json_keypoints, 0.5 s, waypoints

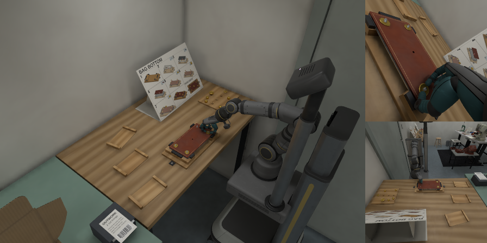R 358 99 38, 0 0 -100, 95 33 0, 8, tips 15 24 90, 15 53 92, 6 37 55. Base. Camera -179 1008 1006, 46 -60 -65, -79 -62 1
{"arm": {"points": [358.4, 98.8, 158.2, 345.0, 94.2, 38.2, 371.7, 103.4, 38.2], "thumb": [15.1, 24.4, 90.2], "index": [14.7, 53.3, 91.5], "middle": [5.7, 37.1, 54.6]}, "base": [0.0, 0.0, 0.000]}

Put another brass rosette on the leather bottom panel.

{"arm": {"points": [358.3, 98.8, 158.3, 342.3, 93.3, 38.3, 374.4, 104.4, 38.3], "thumb": [15.0, 20.7, 90.8], "index": [14.6, 56.6, 91.7], "middle": [5.6, 37.1, 55.1]}}
